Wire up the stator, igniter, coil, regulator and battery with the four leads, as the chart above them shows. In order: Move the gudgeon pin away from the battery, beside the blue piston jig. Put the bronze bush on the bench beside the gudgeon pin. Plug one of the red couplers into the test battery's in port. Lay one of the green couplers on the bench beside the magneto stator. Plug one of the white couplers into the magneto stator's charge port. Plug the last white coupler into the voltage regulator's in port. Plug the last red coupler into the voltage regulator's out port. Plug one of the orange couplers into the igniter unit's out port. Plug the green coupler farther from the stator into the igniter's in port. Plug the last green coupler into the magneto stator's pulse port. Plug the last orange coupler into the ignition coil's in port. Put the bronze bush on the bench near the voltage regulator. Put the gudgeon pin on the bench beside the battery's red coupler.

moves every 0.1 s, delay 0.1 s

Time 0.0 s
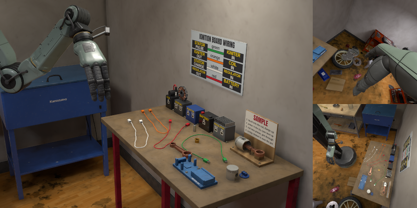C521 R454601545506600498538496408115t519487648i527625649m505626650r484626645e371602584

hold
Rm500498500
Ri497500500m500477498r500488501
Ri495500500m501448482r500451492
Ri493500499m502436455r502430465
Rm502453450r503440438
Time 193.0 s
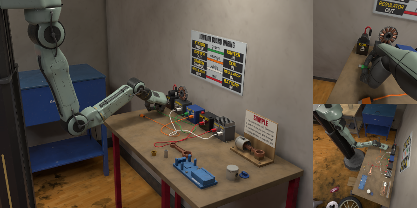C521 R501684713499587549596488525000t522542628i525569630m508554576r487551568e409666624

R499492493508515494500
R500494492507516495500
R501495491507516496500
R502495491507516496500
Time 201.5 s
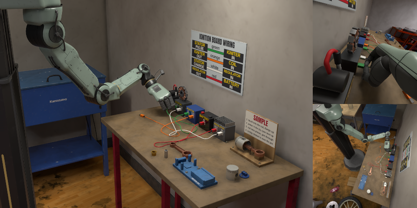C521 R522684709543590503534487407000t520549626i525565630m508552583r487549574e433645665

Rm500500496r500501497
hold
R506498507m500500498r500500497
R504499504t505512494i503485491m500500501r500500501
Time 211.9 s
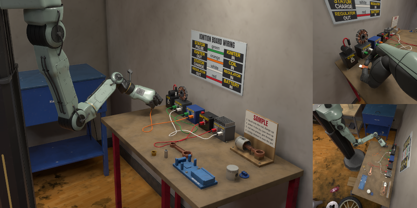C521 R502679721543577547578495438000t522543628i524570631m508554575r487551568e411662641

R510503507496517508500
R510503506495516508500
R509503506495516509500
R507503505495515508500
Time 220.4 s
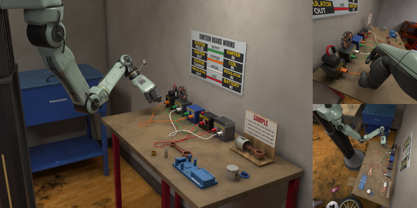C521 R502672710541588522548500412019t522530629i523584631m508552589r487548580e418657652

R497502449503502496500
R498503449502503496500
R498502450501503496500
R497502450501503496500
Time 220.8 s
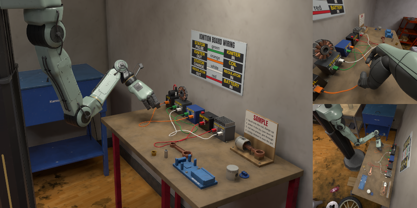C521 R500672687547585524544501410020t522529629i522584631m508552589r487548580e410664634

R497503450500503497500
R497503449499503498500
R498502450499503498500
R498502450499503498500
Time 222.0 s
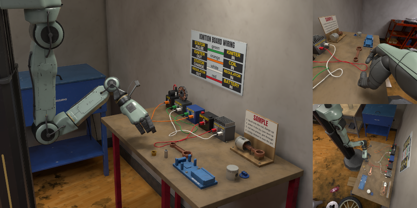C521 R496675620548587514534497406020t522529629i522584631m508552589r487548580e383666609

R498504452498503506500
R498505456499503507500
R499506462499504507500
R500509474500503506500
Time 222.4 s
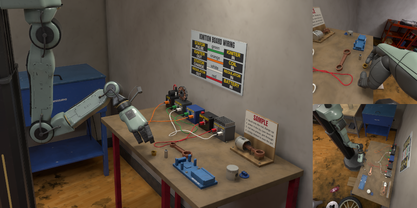C521 R494677599540591512531499405020t522529629i522584631m508552589r487548580e383667613

R500512486500502504500
R500508494
R500502499499501501500
hold
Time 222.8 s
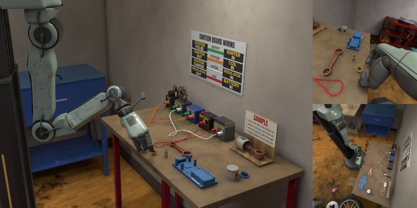C521 R494681594536593511529500404020t522529629i522584631m508552589r487548580e384667614

hold
hold
hold
hold
R501501500
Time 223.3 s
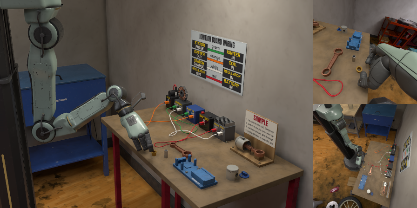C521 R494681594535593510528500404020t522529629i522584631m508552589r487548580e384667614

hold
hold
hold
R506509501499500499500
R512518502498500499500
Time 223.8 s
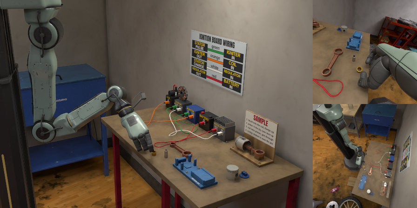C521 R494681594536593510528500404020t522529629i522584631m508552589r487548580e384667614

R512519502
R507515501499500500500t500502500i500498500
R503509501i500498499
R500504501t500502499i500498499m500500498r500500497
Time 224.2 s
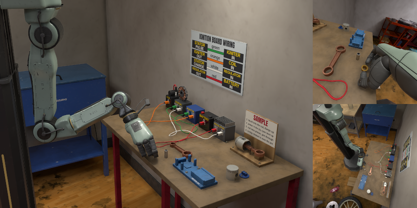C521 R499689594536593508528498404018t522530629i523583631m508552589r487548580e385667613

Rt500500499m499500500r499500500
Rt500500499i500498500m500500499r500500499
Rt500499501i500499501m500500501r500500502
Rt500503501i500496501m500500501
Rt500504500i501495500r500500501
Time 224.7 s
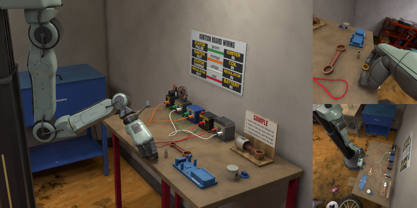C521 R499690594536593508528498404016t522531628i523581631m508552589r487548579e384667613

Rt500505500i501495500
Ri501495500
Rt500502500i500495500
Rt500498499i500499499
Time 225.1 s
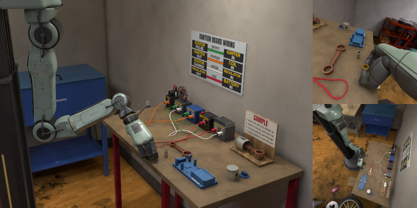C521 R499690594536593508528498404009t522536629i524575631m508552589r487548580e384667613

Rt500499499i500500499m500500498r500500498
Rt500501499i500498499m500500497r500500497
Rt500502500m500500496r500500496
Rm500500497
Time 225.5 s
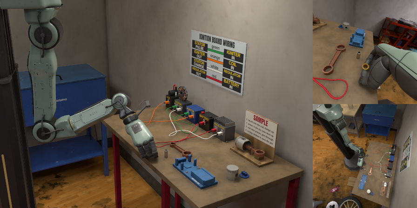C521 R499690594536593508528498404008t522535628i524573630m508552587r487549578e384667613

Rm500500498r500501498
Rt500501500m500500498r500501498
R500499500i500498500
R500493501
R502485503500499500500t500501500
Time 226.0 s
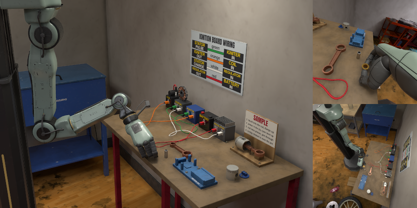C521 R498689595536593508528498404007t522537628i524572630m508552584r487550574e385667613

R511478510500497500500t500502499
R522475518500495500500i500498499
R534481521500493500500
R541491521500491500500
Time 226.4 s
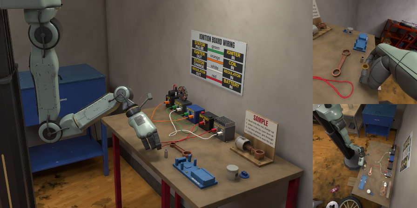C521 R505680600536593510534497406006t522537628i524572631m508552583r487549574e397667614

R544497519500490500500
R544499518500489500500
R545501517501489499500
R545502517501490499500
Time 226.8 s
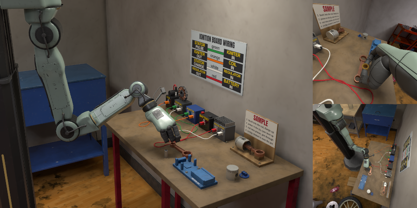C521 R525678609533593515548498412006t522537628i524572630m508552583r487549574e413666616

R545503518500490499500
R543505518500490499500
R531511513500490499500
R518518507500490499500
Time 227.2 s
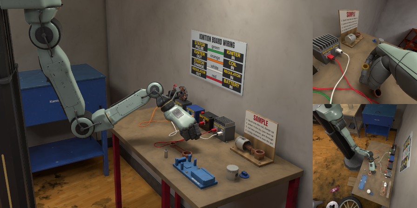C521 R544680617530593520561498421006t522537628i524572630m508552583r487549574e426662618

R508520503501492499500
R502518500501495499500
R499513499
R499508500500499500500
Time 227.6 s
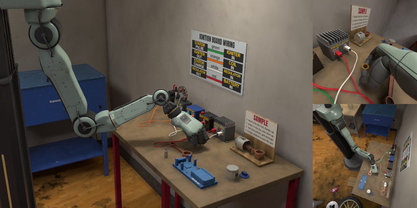C521 R547688618528593524569498427006t522537628i524572630m508552583r487549574e425663617

R500504500
hold
hold
hold
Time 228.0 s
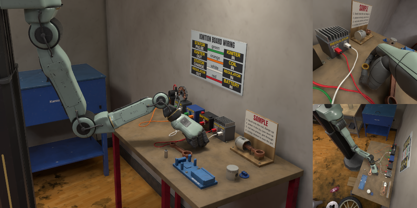C521 R547690618528593524569498428006t522537628i524572630m508552583r487549574e425663616

Rt500501500i500499500
Rt501500500i500499500
Rt500499500i500501500
hold
Rt500498500i500502500
Rt500498500
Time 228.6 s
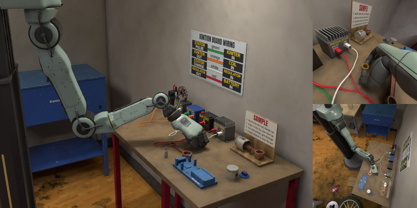C521 R547690618528593524569498428007t522536628i524573631m508552583r487549574e425663617

Rt500497500i500503500
hold
Rt500499500i500503500m500500501r500500501
Rt500501500i499502500m500500502r500499502
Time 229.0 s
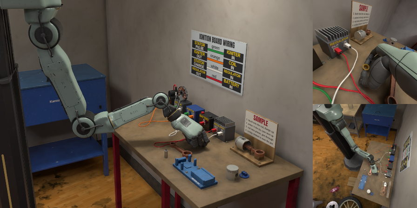C521 R547690618528593524569498428012t522533628i524576631m508552583r487549574e425663617

Rt500498500i499505499m500500504r500499504
Rt500496500i499506499m500500504r500499504
Rm500500503
Rm500500502r500500502
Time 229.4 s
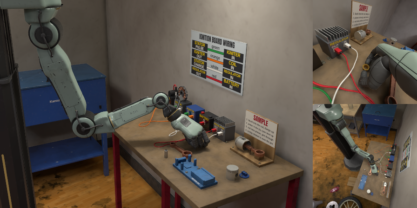C521 R547690618528593524569498428018t522530628i523582630m508552588r487548579e425663617

hold
hold
R500498500
R499494500
R500487500
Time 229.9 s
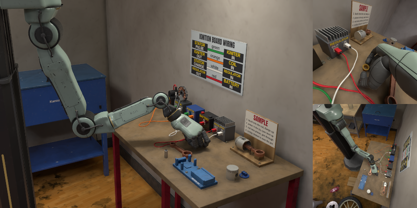C521 R547689618528593524569498428019t522529628i523583630m508552589r487548580e425663617

R500479500
R500480500
R500491500
hold
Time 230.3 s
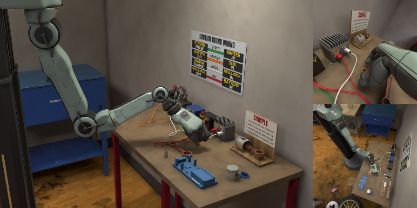C521 R547682618528593524569498428019t522529628i523583630m508552589r487548580e427662617

hold
hold
R483491487499503501500t500501500i500499500
R466484473499507501500
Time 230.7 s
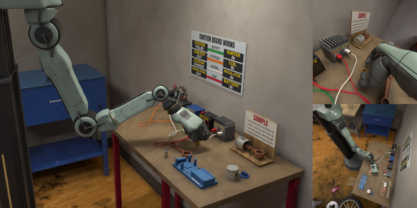C521 R544680616528593523568498426019t522529628i523583630m508552589r487548580e425663616

R458487467499510502500t500502500m500500498r500500498
R456493466499512503500t500502500i500498500m500500501r500500501
R457498466499513504500t500501500i500499500m500501500r500500499
R458501467498513504500t500501500i500499500m500500498r500500498
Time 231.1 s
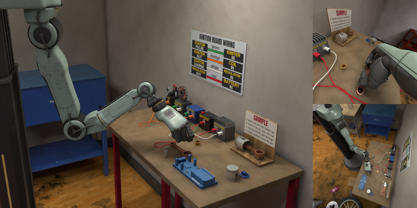C521 R525676601528594517554499416016t522531628i523581630m508552589r487548580e414666614

R462503470498513504500t500501500i500499500m500500501r500500501
R467504474499513504500m500499500r500501500
R474505479499511504500m500500502r500500502
R481506485499507503500t500501500i500499500m500501500r500500499
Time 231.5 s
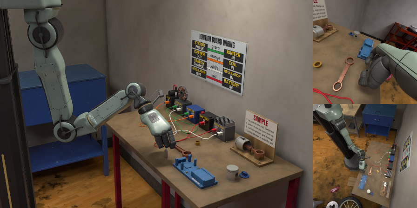C521 R511678590526596511538500408015t522532628i523580630m508552589r487549579e405667614

R490504492500504502500m500500498r500500498
Rm500500501r500500501
Rm500500501r500500501
Rt500499500
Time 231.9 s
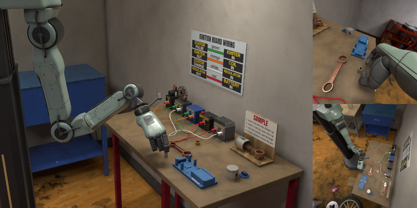C521 R508679588525596510535501406014t522533628i523580630m508552589r487549579e404667614

R501501500
R504506501
R507512503t500501500
R507514503i500499500m500500499r500500499
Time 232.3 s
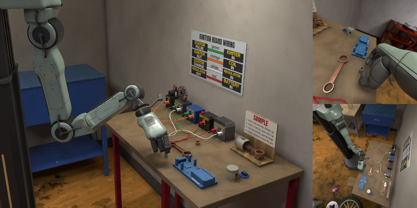C521 R510682588525596510535501406014t522533628i523580630m508552589r487549579e404667614

R505513502m500500501r500500501
R501509500t500502500r500500501
R500503500i500499500m500500499r500500499
R500501500t500501500m500501500r500499500
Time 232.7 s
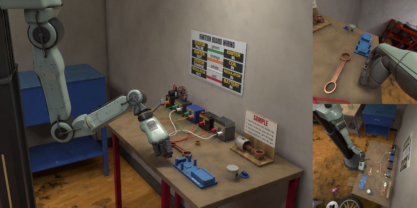C521 R511686589525596510535501406012t522534628i523579630m508552590r487549580e404667614

Rt500499500m500501500r500499500
Rt500501500i500499500m500500499r500500499
Rt500500501m500499500r500501500
Rt500504500i501496500
Rt500504500m500500501r500500501
Rt500504500i501496501
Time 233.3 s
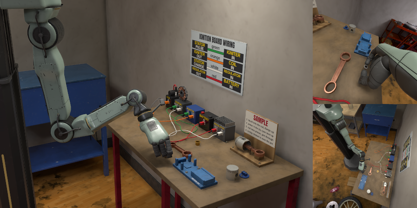C521 R511686589525596510535501406007t522537629i524575630m508552589r487549579e404667614

Ri500496501
Rt500502500i500495500
Ri500495500
Rt500502500i501495500
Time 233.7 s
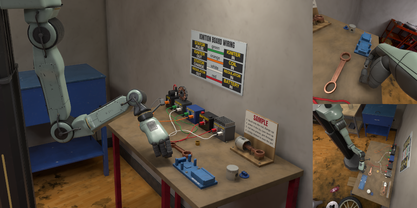C521 R511686589525596510535501406003t523540629i524571631m508552590r487548580e404667614

Rt500500499i500499499m500500499
Rm500500497r500500497
Rm500500496
Rt500503499i500497499m500500496r500500496
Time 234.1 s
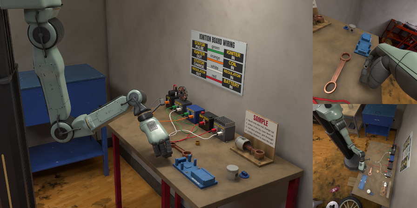C521 R511686589525596510535501406003t522539629i524570630m508553588r487548578e404667614

Rr500501497
Rm500500498
hold
R500498500
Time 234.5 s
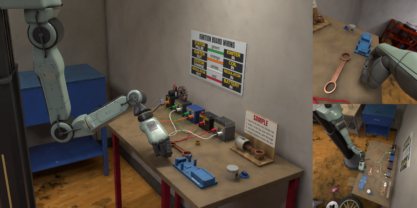C521 R511686589525596510535501406002t522540628i524569631m508553584r487549575e404667614

R500493500
R501488502
R505484512
R509483524
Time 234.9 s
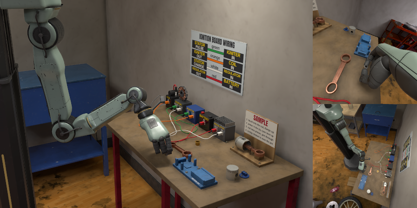C521 R512681591525596510535501406002t522540628i524569631m508553584r487549575e406667614

R514485535
R517489542
R519492546
R519494546
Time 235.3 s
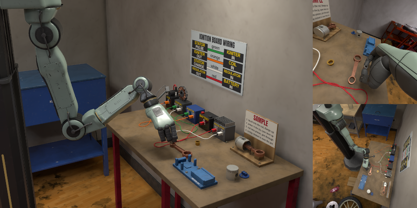C521 R519676608525596509535500406002t522540628i524569631m508553584r487549575e417665618

R519495546
R519496546
R518497546
R518498546
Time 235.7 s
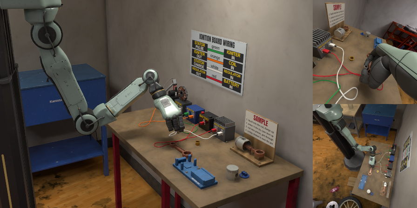C521 R527674628525596509535500406002t522540628i524569631m508553584r487549575e427661625

R519498546
R518499545
R515503539
R512508531
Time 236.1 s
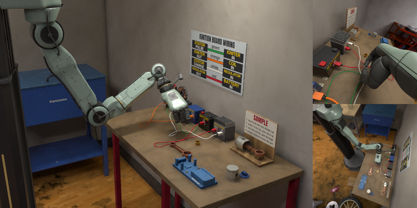C521 R535675648525596509535500406002t522540628i524569631m508553584r487549575e437656635

R508515518
R503521507
R501520502
R500516500
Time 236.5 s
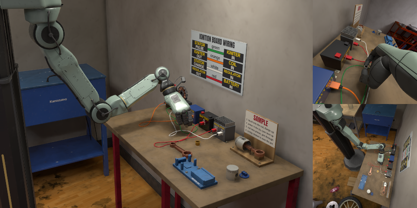C521 R538683653525596510535500406002t522540628i524569631m508553584r487549575e437656636

R500511500
R499507500
hold
hold
